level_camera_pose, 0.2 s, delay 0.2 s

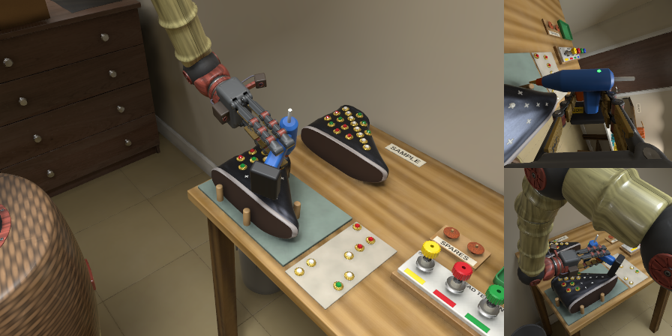R 51 494 666, 59 25 -77, -3 -94 -34, 46. Camera 694, 0 63 78, 100 0 0
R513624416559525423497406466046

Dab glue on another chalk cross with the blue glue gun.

R543626420560536429471427438043
